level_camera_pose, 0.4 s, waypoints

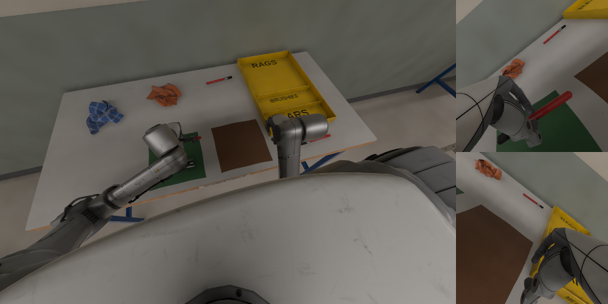R 188 572 358, -2 100 0, -27 -1 96, 16, tips 16 28 122, 17 74 124, 7 47 80, -11 44 71. L -200 578 330, 0 100 0, 26 0 -97, 2, tips 18 -38 122, 19 -64 123, 7 -48 68, -11 -46 61. Base. Camera 1462, 0 90 44, 100 0 0
R547643340498600500473499596016t500500500i500500500m500500500r500500500 L450644332500600500526500403002t500500500i500500500m500500500r500500500 B500500500

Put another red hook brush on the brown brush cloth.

R567643342500600500474500597016i500499500 L470644332500600500526500404000t499495499i501504498m500500501
